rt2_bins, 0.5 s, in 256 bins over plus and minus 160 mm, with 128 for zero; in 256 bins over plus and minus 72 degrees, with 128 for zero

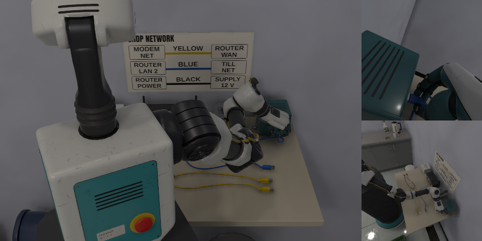R 379 -696 44, 15 -14 -98, -52 -85 5, 7, tips 13 36 124, 23 59 125, 6 58 125, -10 43 56, -22 42 51. Base. Camera -609 99 994, 74 -32 -59, -41 -91 -2

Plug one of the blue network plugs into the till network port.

0 121 132 127 128 128 128 255 128 129 128 128 127 128 128 128 128 128 128 128 128 128 128 128 128 128
